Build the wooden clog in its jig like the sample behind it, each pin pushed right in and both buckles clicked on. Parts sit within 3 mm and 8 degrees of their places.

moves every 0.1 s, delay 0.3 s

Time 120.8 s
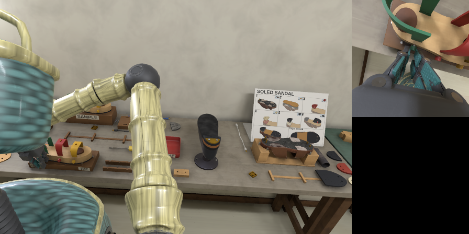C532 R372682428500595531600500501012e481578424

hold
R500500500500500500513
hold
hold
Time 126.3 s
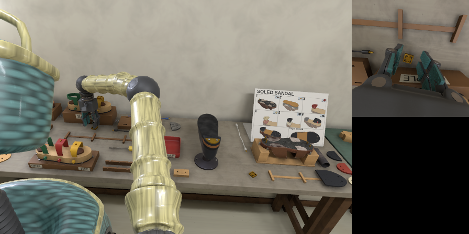C532 R399686509500600500403500523038e481592428

R500511500
R500507500
hold
hold
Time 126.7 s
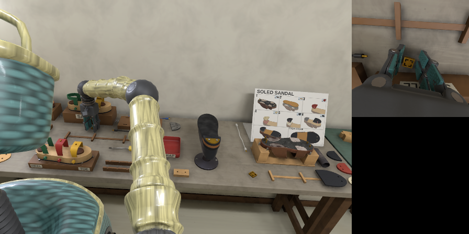C532 R399692509500600500403500523038e480595429

R500499500500500500462
hold
hold
hold
hold
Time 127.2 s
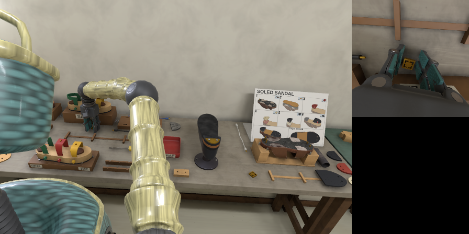C532 R399692509500600500403500523030e480595429

hold
R500491500
R500481500
R499468499e504486497
R499460499
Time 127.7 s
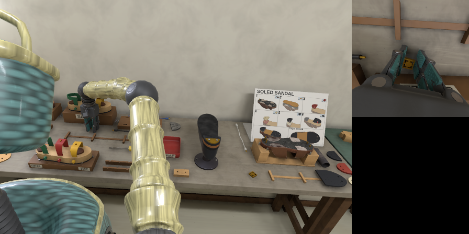C532 R399692509500600500403500523027e480595429

R501453500
R500451497
R500454486500499500500e510470491
R501463474499497500500e518469490
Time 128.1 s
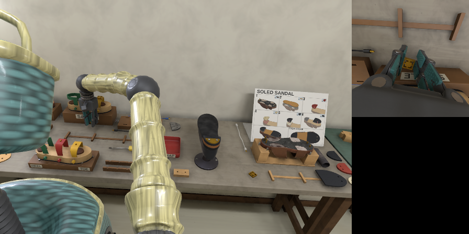C532 R399674509500600500403500523027e481586426

R502478462499496500500e523468489
R502493453499495500500e525471489
R502501449499494500500e524473488
R502503449499494500500e521477489
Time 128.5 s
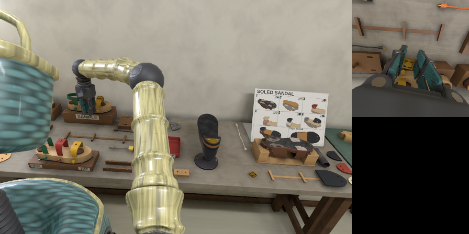C532 R399659501500600501402500521027e488572422

R502504449499495499500e518479489
R502504449499495499500e516480489
R502504449499495500500e514481488
R502504450499495500500e512483489
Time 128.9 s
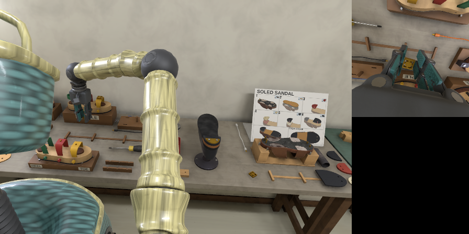C532 R401659476500600501401500512027e498560417

R502504456499495500500e510486491
R501503463499496500500e507489492
R501503472499497500500e504493494
R500502482e503495497
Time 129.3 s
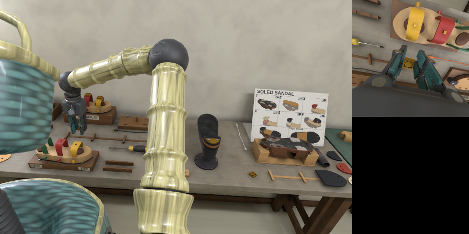C532 R403661455500600501400500504027e504552412

R500500491
R500501497
hold
hold
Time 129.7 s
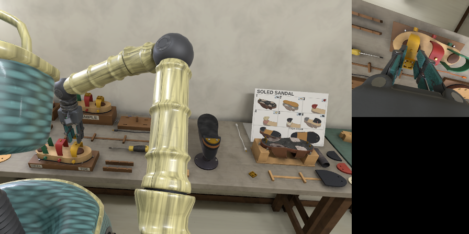C532 R404661447500600500400500501027e505549410

hold
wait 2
R499501493
R499502487
R500503486
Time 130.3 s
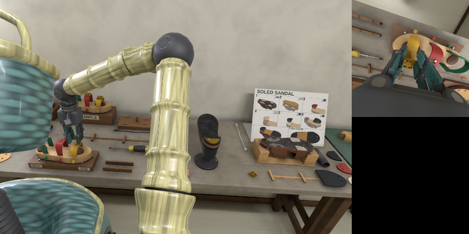C532 R404662446500600500400500502027e505550410

R500504488
R500505494
R500505498499500499500
R500506499e499505503
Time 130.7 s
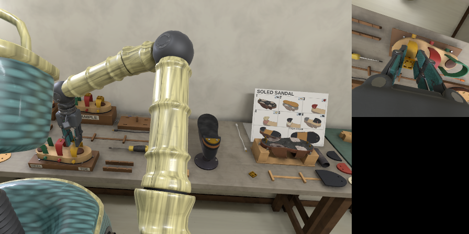C532 R404663441500600500400500502027e505547409

R500506500e500505503
hold
hold
hold
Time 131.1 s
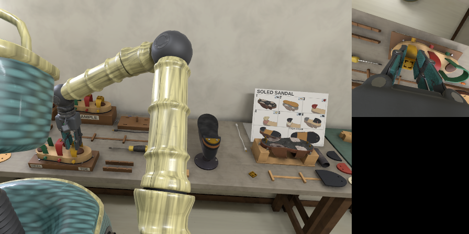C532 R404665441501600499400501502027e504549410

hold
hold
R499501499500500500511
hold
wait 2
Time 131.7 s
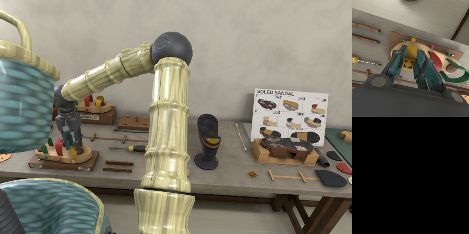C532 R404666441501600500400501502027e504549410

R500497501
R500494502
R500492502
R500492502
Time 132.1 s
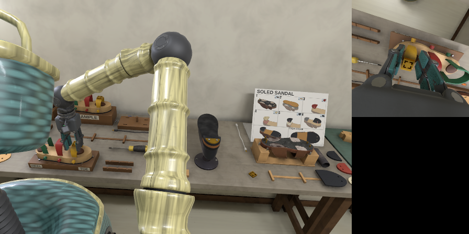C532 R404666440501600499400501502038e504549410

R500493502
hold
hold
R499500500500500500470
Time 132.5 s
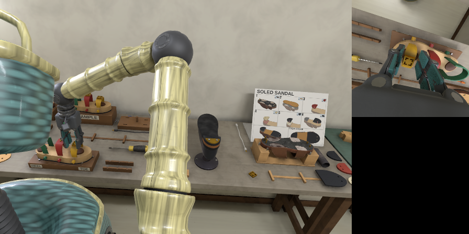C532 R404663441501600499400501501038e504548409

hold
hold
hold
R500501500
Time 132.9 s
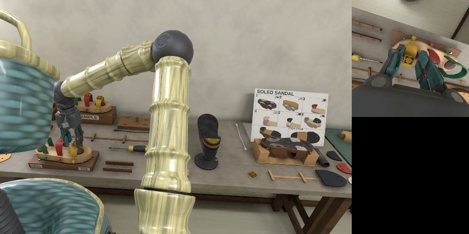C532 R404662442501600499400501501012e504548409

R500505500
R501509500
R501511500e501506505
R502514499
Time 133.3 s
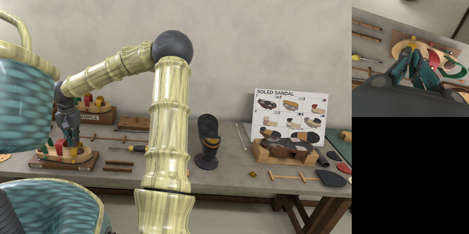C532 R404663442501600499400501502006e504548409

R502518499
R502521499
R502521499
hold
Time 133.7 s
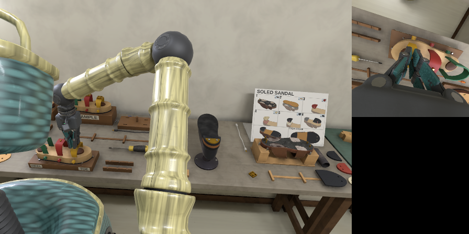C532 R404664442500600501400500502006e504548410

hold
R501513500
R501504500
R501493499e505502500
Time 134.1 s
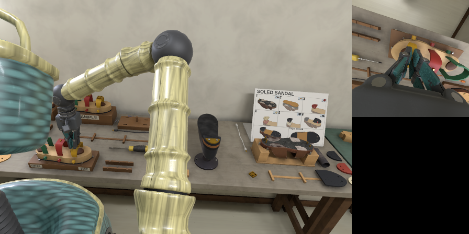C532 R404664442500600502400500502006e504548409

R502483499498499500504e509498498
R510476499499497500500e515494495
R520477499499494499512e524494494
R536485499498489499500e537499495
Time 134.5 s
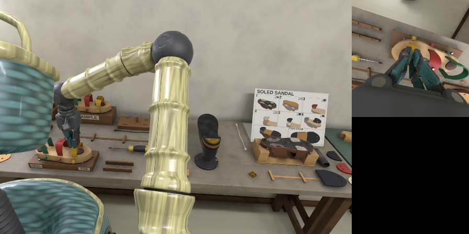C532 R404661442501600500400501501006e506548409

R549491499497485499508e548503495
R554493498496483499500e552506493
R555493497496483498508e551508491
R554493497497484498500e549508489
